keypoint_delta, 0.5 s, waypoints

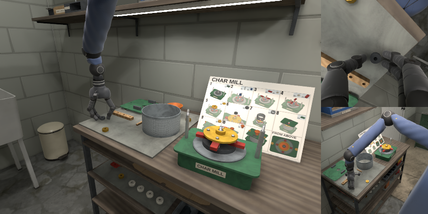R -323 402 925, 0 100 0, -100 0 3, 40, tips 0 -32 177, 15 31 178, -15 31 178. Base. Camera 433, 0 35 94, 100 -1 0

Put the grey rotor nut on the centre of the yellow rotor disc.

R500502500485500501516500500t500507500i500492500m500491500 B500500500
